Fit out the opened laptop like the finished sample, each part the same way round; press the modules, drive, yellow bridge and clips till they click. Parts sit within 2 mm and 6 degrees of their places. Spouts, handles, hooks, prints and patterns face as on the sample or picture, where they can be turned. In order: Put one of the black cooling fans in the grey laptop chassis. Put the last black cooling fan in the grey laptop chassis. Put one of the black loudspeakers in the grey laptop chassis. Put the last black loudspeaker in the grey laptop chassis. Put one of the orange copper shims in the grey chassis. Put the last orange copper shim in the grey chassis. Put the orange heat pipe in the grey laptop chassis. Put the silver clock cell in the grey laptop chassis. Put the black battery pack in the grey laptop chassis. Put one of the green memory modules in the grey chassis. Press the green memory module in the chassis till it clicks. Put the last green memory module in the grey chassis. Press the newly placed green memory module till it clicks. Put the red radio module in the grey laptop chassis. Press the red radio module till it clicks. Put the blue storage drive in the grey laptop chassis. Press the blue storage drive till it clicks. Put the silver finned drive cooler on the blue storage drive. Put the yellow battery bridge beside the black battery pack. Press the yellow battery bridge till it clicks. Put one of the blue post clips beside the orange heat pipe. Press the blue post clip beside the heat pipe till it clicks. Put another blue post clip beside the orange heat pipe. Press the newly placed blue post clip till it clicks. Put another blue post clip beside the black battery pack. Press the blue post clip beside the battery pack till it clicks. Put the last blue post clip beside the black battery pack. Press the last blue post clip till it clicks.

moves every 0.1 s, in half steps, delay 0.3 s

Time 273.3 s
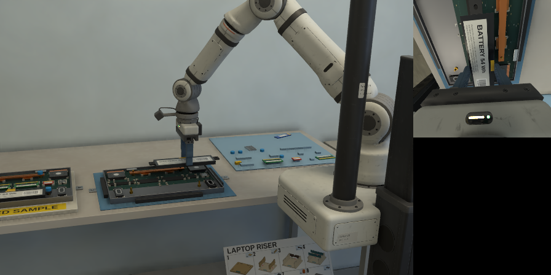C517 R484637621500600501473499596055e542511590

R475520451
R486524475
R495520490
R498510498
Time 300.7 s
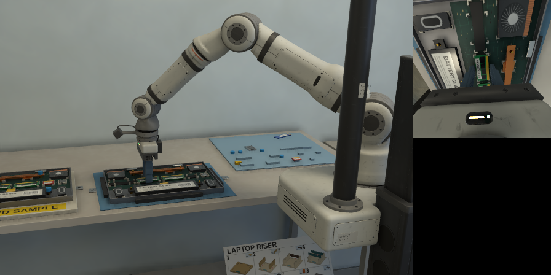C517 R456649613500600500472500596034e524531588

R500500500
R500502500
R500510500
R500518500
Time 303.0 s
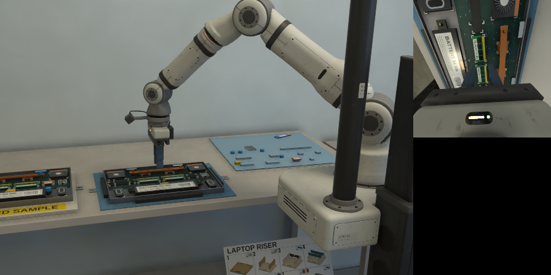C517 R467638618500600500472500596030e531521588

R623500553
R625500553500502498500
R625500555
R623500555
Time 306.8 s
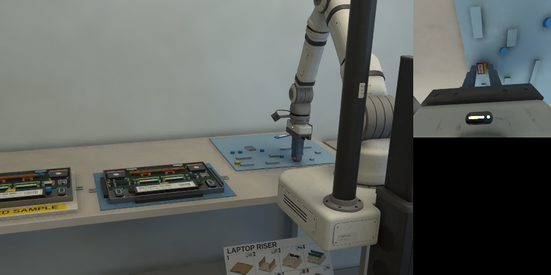C517 R581650668499600499475501597023e591508625

R500500500500500500493
R500500500500500500504
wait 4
R500492500
R498482500
R494464496
R483450491
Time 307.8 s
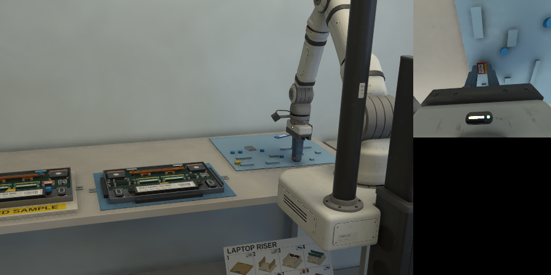C517 R581650668499600499475500597021e591508625

R461450480
R438462470
R415480459500498500500
R403492454
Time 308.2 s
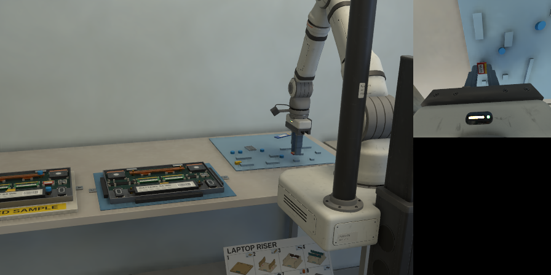C517 R579643667499600500475500597021e591504620

R399498450
R399500450
R399500450500498502500
R397500452
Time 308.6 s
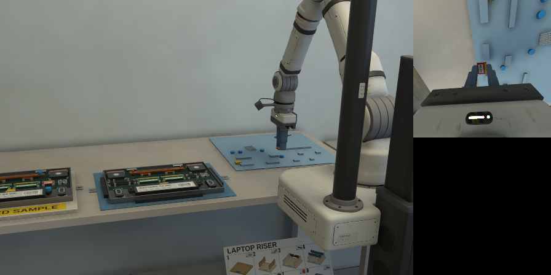C517 R563637659500600500474500597021e582500612

R397500452
R397500450
R399500450500498502500
R399500450
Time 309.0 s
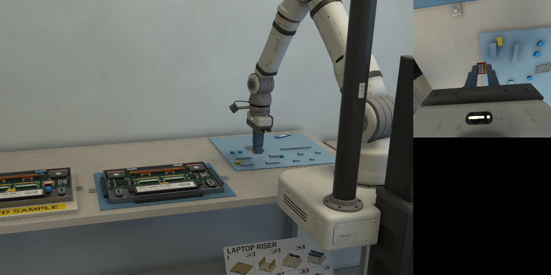C517 R541637649500600500474500596021e571500606

R399498450
R399500452
R401504452500498500500
R405508453
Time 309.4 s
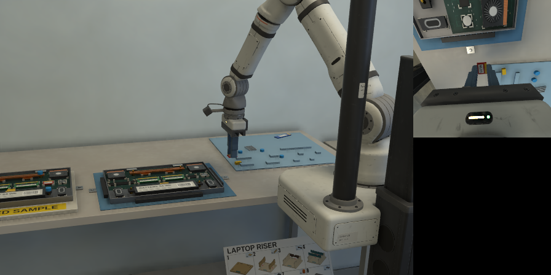C517 R520637638499600501473499596021e560503600

R420520461
R440532471
R467538484
R486536495
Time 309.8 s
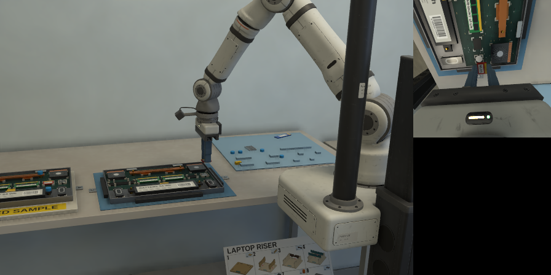C517 R499638628500600501472499596021e549507594

R496526498
R500514500
R500504500
hold
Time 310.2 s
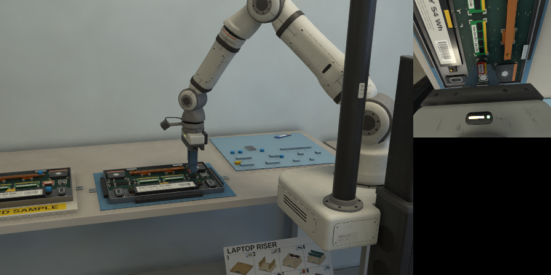C517 R490646623500600501472499596021e541514594

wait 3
R500500500
R500502500
R500504500
R502504500
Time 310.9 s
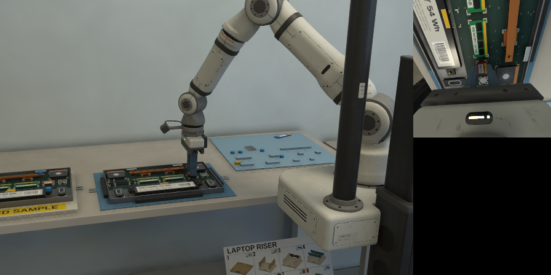C517 R490648623499600501472499596021e540515594

R500504500
R500506500
hold
R500502500
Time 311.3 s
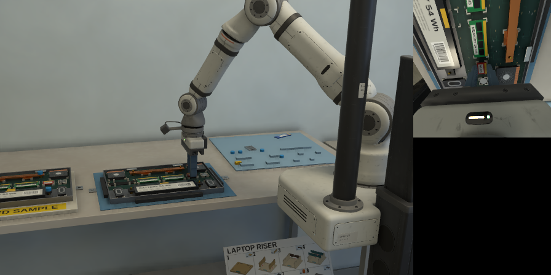C517 R490648623499600501472499596021e540515594

hold
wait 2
R500500500500498500510
R500500500500498500505
hold
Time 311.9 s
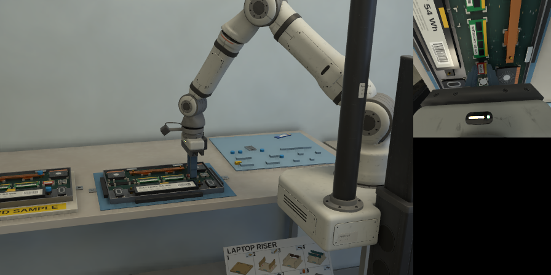C517 R490649623499600501472499596021e539516595

hold
R500498500
R500492500
R500490500500500502484
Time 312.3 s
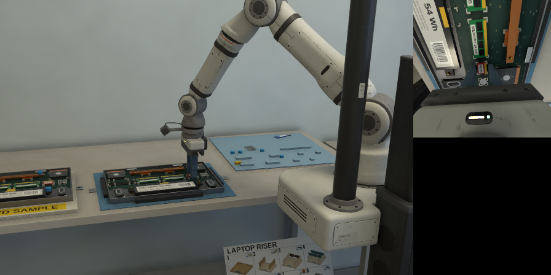C517 R490649623499600501471499596026e539516595

hold
hold
hold
hold
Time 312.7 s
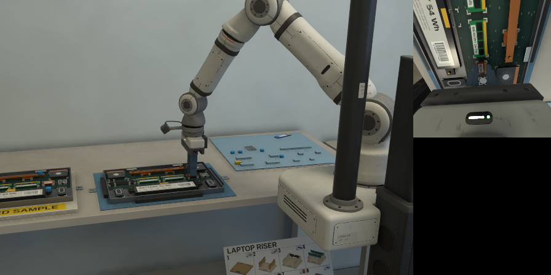C517 R490648623499600501471499596013e540515595

R500502500
R500508500
R500516500
R500520500
R500528500
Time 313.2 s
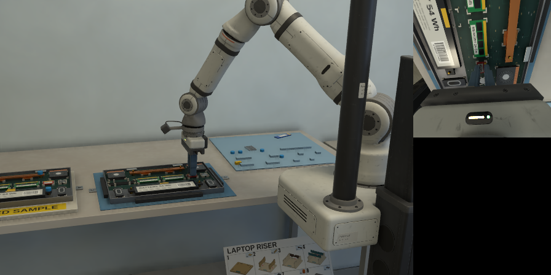C517 R490648623499600501471499596010e540515595

R500532500
R500534500
hold
hold
